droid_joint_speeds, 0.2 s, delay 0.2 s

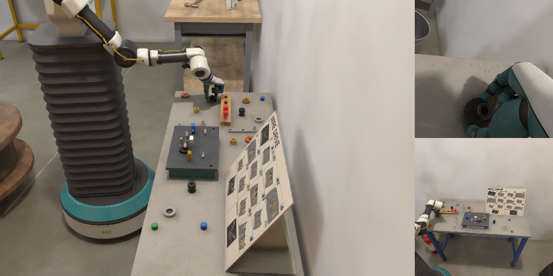R joints 32 -1 60 26 -65 -50, 581 -146 822, 0 0 -100, 72 70 0, 23, tips 15 19 124, 15 72 125, 7 43 70, -10 40 62, -21 39 56. Torso joints 443. Base. Camera 409 -1742 1696, 8 82 -57, 100 -9 0

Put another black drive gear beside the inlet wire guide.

[-0.28, 0.45, 0.59, 0.31, -0.24, 0.30, 0.91, 0.000, 0.005, 0.000, 0.000, 0.000, 0.000, 0.000, 0.000, -0.007, 0.000, 0.003, -0.007, -0.001, 0.003, -0.005, 0.000, 0.000, 0.000, 0.00]
